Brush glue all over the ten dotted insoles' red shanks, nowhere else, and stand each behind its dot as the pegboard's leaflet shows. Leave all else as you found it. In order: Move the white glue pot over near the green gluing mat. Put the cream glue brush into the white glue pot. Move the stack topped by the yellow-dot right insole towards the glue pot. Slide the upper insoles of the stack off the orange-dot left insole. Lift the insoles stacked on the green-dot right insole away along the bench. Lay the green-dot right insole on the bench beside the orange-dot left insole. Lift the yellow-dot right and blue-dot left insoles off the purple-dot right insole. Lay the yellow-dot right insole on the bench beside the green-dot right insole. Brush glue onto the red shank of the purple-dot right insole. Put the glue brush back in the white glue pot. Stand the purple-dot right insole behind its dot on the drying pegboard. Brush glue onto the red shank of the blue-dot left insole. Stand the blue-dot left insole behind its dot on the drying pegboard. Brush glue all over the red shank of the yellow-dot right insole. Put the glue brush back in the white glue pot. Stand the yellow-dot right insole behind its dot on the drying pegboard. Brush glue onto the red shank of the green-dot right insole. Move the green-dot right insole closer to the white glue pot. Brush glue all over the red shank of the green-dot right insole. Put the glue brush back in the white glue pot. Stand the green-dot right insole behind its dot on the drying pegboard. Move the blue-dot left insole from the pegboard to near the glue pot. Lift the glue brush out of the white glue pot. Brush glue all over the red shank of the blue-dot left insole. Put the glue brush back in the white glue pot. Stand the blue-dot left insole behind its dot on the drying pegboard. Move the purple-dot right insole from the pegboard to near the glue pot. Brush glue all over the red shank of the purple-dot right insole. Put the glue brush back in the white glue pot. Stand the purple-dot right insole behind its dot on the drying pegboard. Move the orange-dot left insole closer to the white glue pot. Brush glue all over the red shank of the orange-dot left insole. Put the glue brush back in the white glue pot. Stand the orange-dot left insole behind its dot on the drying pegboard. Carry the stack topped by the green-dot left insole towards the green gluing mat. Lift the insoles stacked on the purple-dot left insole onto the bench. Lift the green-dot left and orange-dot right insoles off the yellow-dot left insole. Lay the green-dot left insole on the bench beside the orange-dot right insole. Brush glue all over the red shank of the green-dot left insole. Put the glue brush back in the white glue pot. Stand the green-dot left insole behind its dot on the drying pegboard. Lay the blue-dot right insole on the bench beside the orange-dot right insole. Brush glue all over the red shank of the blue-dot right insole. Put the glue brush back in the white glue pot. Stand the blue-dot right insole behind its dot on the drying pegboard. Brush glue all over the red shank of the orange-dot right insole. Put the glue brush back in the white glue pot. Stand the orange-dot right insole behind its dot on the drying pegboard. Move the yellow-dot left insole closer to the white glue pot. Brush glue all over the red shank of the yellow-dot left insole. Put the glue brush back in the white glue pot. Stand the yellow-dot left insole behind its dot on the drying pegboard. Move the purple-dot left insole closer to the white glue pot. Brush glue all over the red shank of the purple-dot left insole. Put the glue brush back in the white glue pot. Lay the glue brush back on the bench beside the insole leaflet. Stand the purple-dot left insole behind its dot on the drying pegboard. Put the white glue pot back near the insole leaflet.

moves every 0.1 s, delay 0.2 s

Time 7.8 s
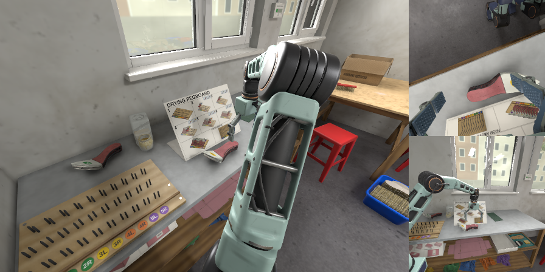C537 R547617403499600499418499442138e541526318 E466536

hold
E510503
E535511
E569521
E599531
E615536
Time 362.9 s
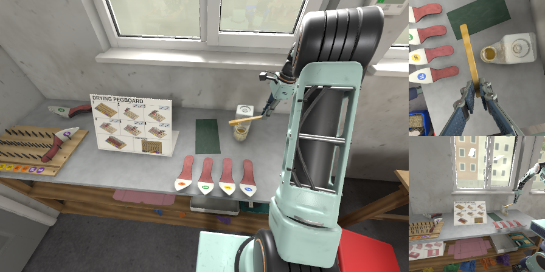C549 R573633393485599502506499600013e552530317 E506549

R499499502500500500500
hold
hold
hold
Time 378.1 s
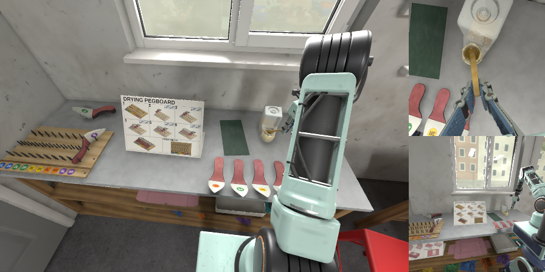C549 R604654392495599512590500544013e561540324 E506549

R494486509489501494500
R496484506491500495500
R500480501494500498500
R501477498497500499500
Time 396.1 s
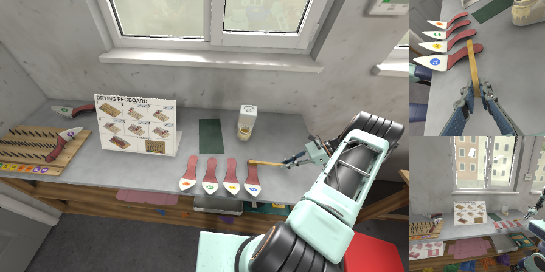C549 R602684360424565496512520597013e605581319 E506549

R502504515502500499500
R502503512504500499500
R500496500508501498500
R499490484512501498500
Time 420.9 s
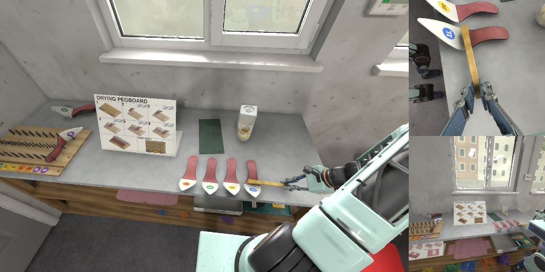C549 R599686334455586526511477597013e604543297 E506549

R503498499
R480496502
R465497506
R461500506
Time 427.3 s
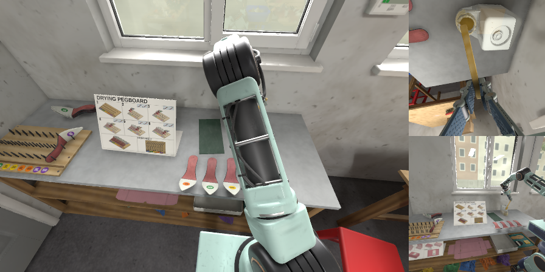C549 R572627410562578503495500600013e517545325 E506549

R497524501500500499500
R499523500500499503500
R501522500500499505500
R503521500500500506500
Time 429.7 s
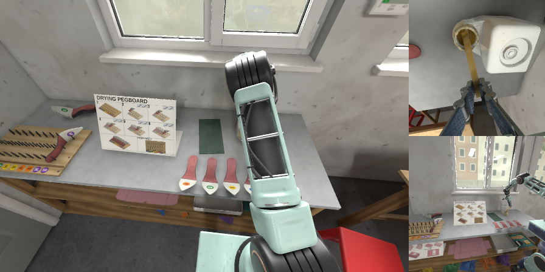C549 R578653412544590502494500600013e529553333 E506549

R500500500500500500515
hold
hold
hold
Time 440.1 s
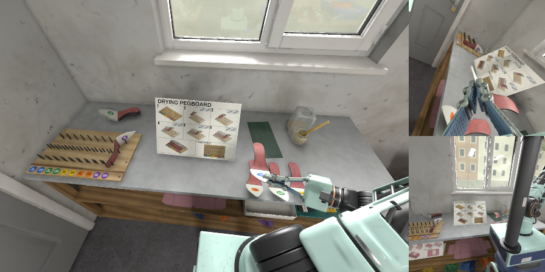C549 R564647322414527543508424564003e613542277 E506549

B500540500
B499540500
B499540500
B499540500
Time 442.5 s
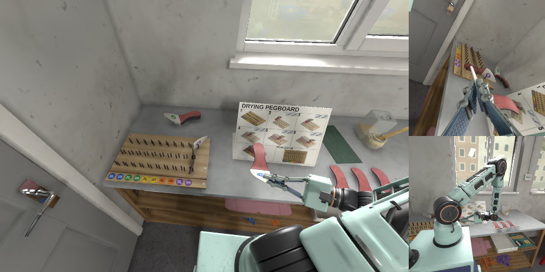C549 R564647322414527543508424564003e613542277 E506549

B499529499
B500528500
B500528500
B499527500
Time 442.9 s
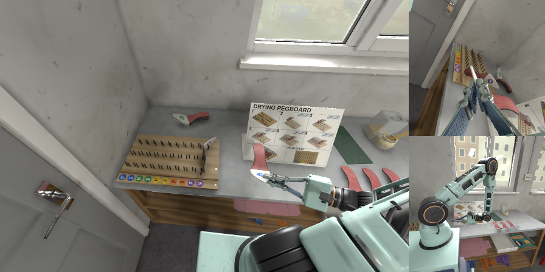C549 R564647322414527543508424564003e613542277 E506549

B499525500
B500524500
B500522500
B500521500
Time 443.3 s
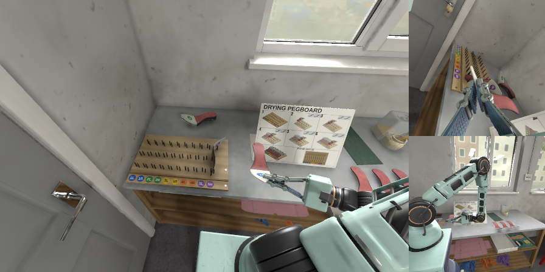C549 R564647322414527543508424564003e613542278 E506549

B500520500
B500519500
B499517500
B499516500
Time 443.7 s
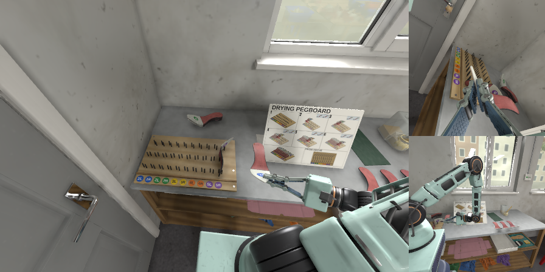C549 R564647322414527543508424564003e613542277 E506549

B500514500
B500513500
B500511500
B500510500
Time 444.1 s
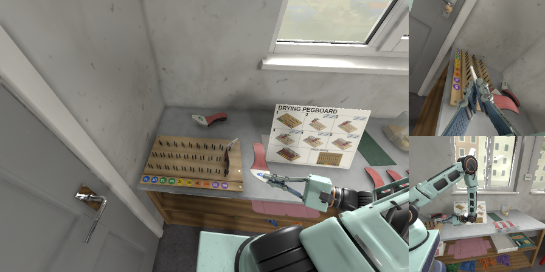C549 R564647322414527543508424564003e613542277 E506549

B500508499
B500506499
B500505500
B500504501
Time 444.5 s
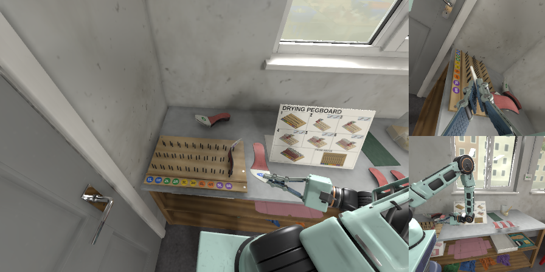C549 R564647322414527543508424564003e613542277 E506549

hold
hold
hold
hold
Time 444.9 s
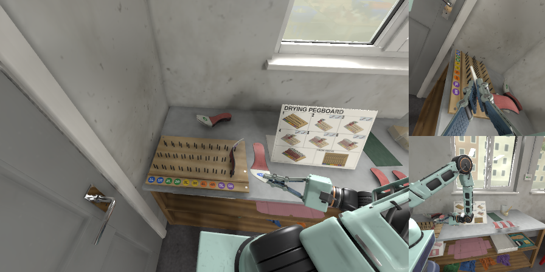C549 R565647322414527543508424564003e613542277 E506549

R497500503502496498500
R494500508505492495500
R490501515509485490500
R486502520513479487500
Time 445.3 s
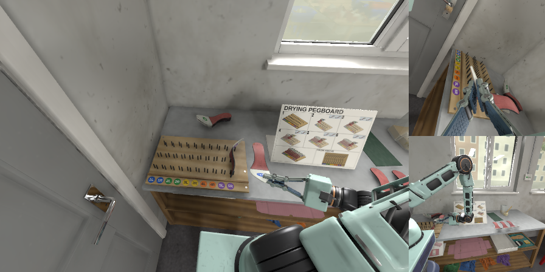C549 R564647323413527542506423563003e613542278 E506549

R485504525515477486500
R485505528516477487500
R484505529517476488500
R483506530517476489500
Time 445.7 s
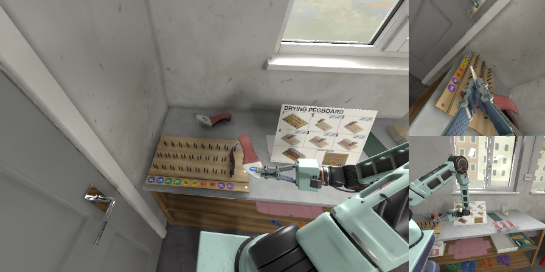C549 R558648330410537522476414546003e608540287 E506549

R481506532517476489500
R480506534518475490500
R478506534518475491500
R476506534518475492500
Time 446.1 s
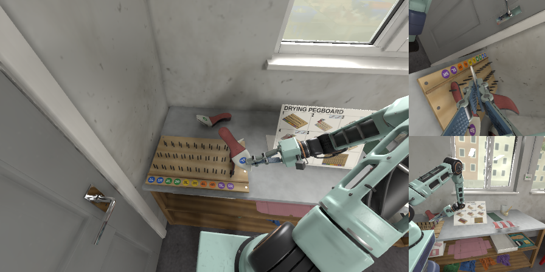C549 R552651342412547502453413514003e600541300 E506549

R473505536518475493500
R470505536518475494500
R467505536518474495500
R465505534518475495500
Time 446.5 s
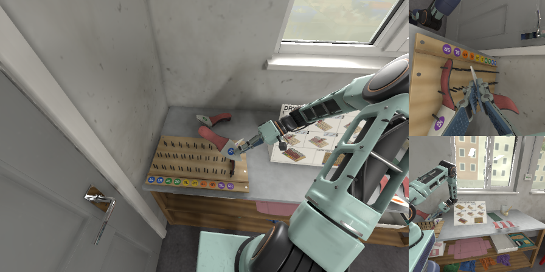C549 R540654359423561481447423465003e591545313 E506549

R463504534518474496500
R460504533518474497500
R456504532518474498500
R453504529517474498500
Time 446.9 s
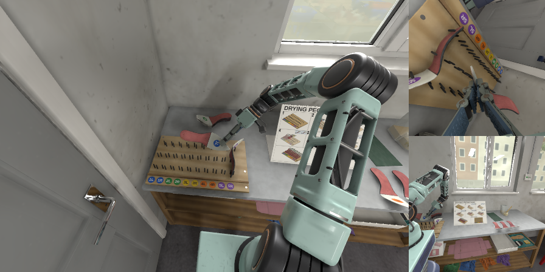C549 R524656374438572471465440428003e578551325 E506549

R451503527517473498500
R447503525518473499500
R445502521518473500500
R444502518517474501500
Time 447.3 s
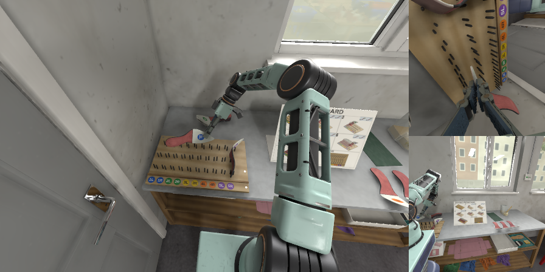C549 R504658386453582467499462407003e560559335 E506549

R441502514517474501500
R439502510516473501500
R441502505516474502500
R445502502514476502500
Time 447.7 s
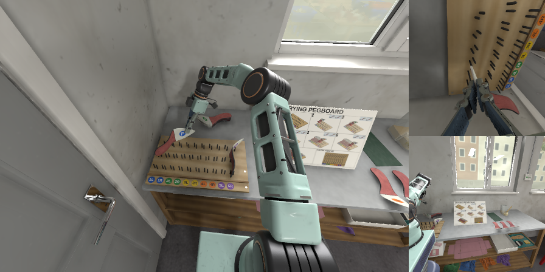C549 R478659394465589472539487409003e540565339 E506549

R460502500511483502500
R475503499507489501500
R489500500503495501500
R497500500501499501500
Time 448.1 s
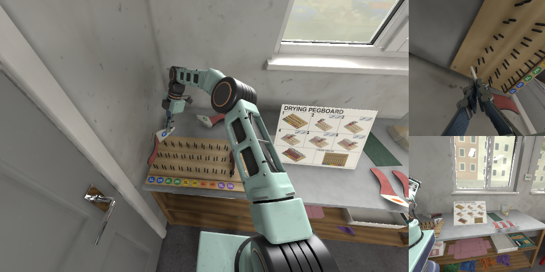C549 R456660395471594479568505427003e524570339 E506549

hold
hold
hold
hold
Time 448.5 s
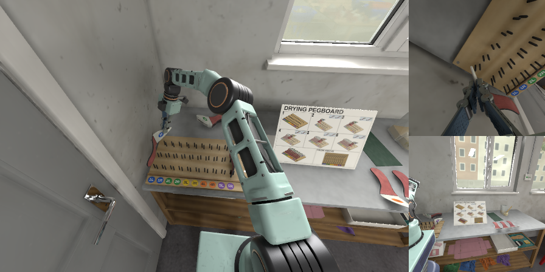C549 R453660394471594481572508431003e522570338 E506549

hold
hold
hold
hold
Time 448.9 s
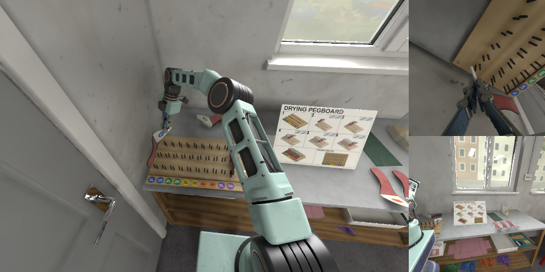C549 R453660394471594481571508431003e522570338 E506549

R503503502499500500500
R505506503498501500500
R506508504
R506507504499501500500
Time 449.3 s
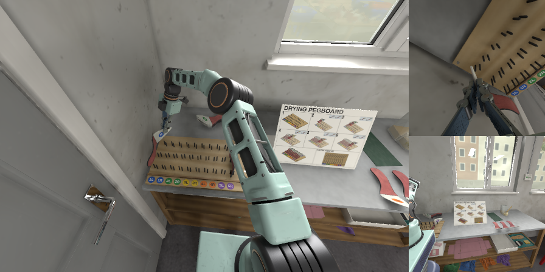C549 R453660395471594481571508431003e522571339 E506549

R504504502499501500500
hold
R500505500
R500510500
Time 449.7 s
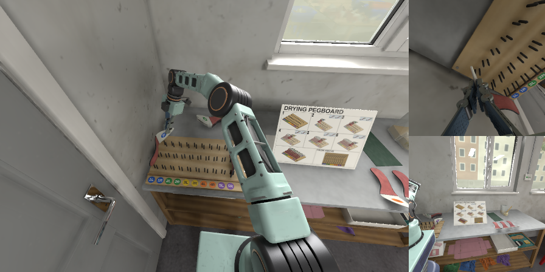C549 R455663396471593479571507429003e522575340 E506549

R500514500
R500515500
R500516500
R500516500
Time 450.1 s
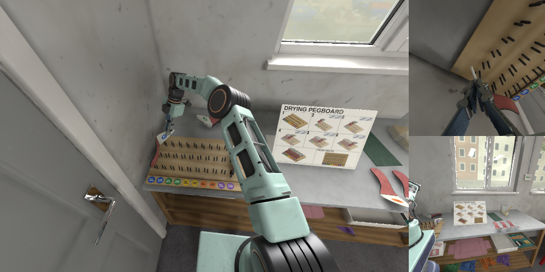C549 R455667396471593479570506429003e522577340 E506549

R500514500
R500512500
hold
R500501500
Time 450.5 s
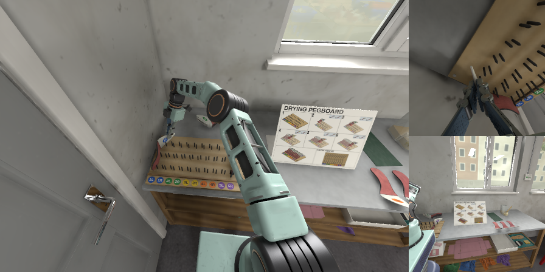C549 R455674396471593479570506429003e521581341 E506549

hold
hold
R500500500500500500510
R500500500500500500507
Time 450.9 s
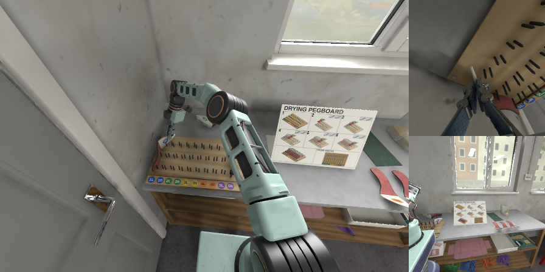C549 R455676396471593479570506429003e521582341 E506549

hold
hold
R500496500
R500488500
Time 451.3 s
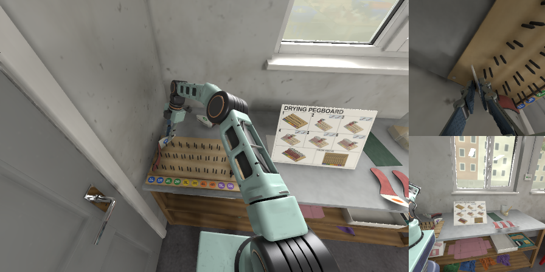C549 R455676396470593479570506429013e521582341 E506549

R500476500
R500465500
R500456500
R500447499
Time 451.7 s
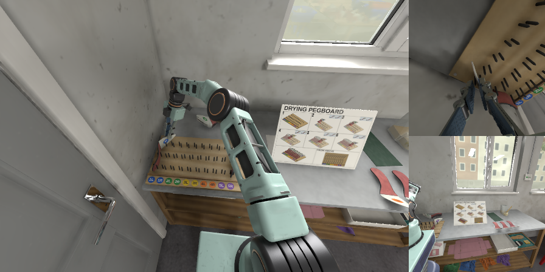C549 R455670396470593479570507429013e522578340 E506549

R500442499
R500440499
R500442499
R500445499
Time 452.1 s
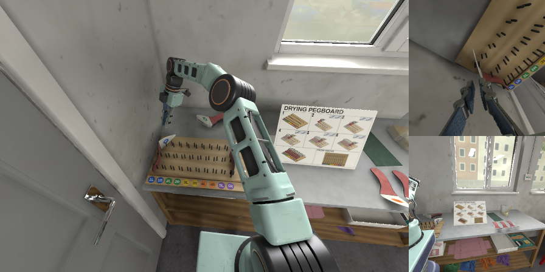C549 R455648396470593480570507429013e523567337 E506549

R500454499
R500470499
R500484500
R500494500
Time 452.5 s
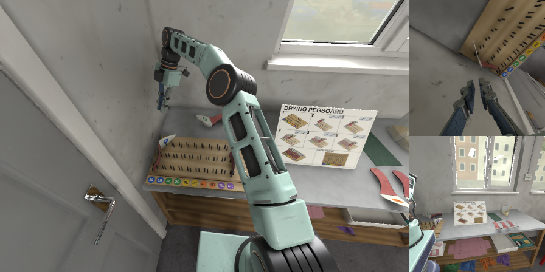C549 R455624396470593480570507429013e520560334 E506549

hold
hold
hold
hold
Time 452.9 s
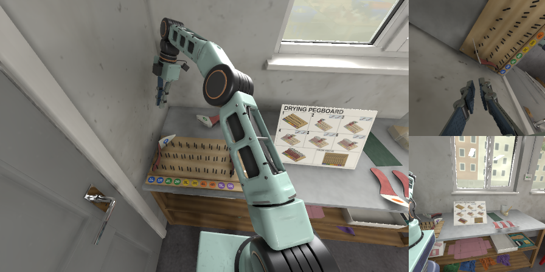C549 R456619396471593479570506429013e519560334 E506549

B500499500
B500497500
B500495500
B500493500
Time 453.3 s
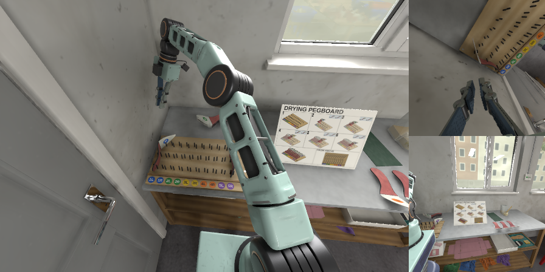C549 R456620396471593479570506429013e519560334 E506549

B500492500
B500491500
B500489500
B501487500
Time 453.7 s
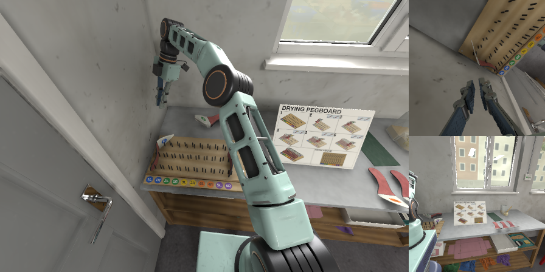C549 R456620396471593479570506429013e519560334 E506549

B501486501
B500485501
B500483500
B500481500
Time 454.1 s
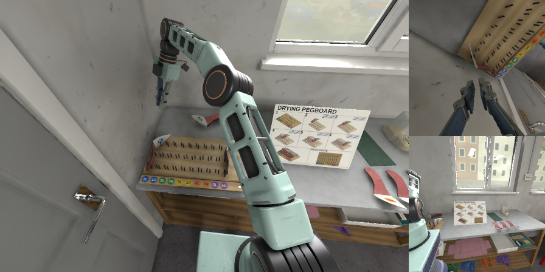C549 R455620396471593479570506429013e519560334 E506549

B500480500
B501478500
B501477500
B500476501
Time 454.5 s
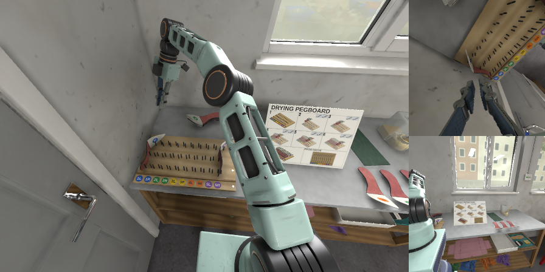C549 R455620396471593479570506429013e520560334 E506549

B500475501
B501473500
B501472500
B500471500
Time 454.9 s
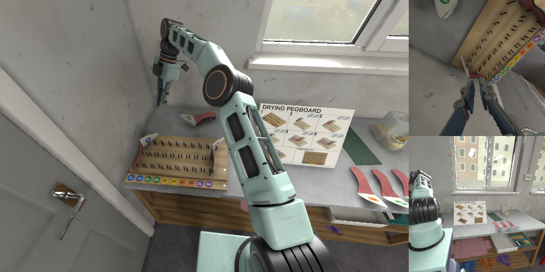C549 R456620396471593479570506429013e520560334 E506549

B500470500
B501469501
B501468501
B501467500
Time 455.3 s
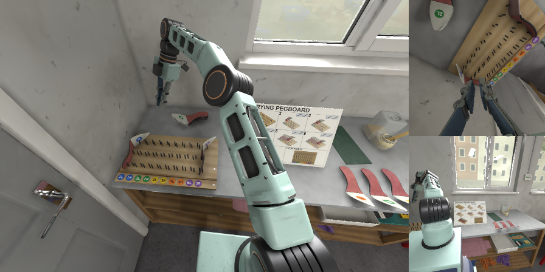C549 R456620396471593479570506429013e521560334 E506549

B500466500
B501465501
B501464501
B501463500
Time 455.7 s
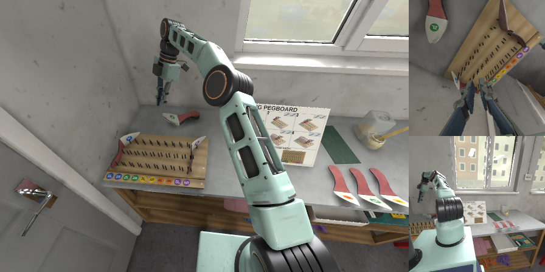C549 R456620396471593479570506429013e521560334 E506549

B500463500
B500463500
B501461501
B501461501
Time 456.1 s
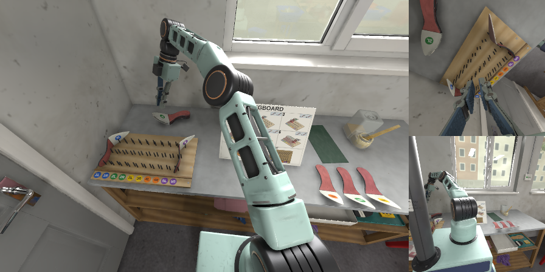C549 R455620396471593479570506429013e519560334 E506549

B501460501
B501461500
B501460500
B501460500
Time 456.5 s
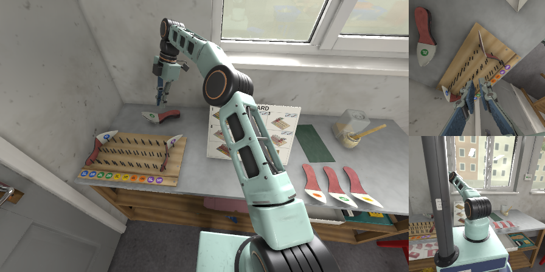C549 R455620396471593479570506429013e519560334 E506549

B501460501
B500459501
B500459501
B501459500
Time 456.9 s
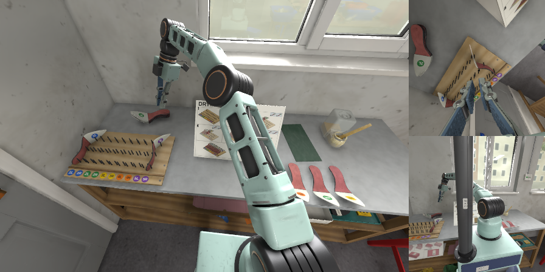C549 R456620396471593479570506429013e521560334 E506549

B501459500
B501459501
B501460501
B501461500
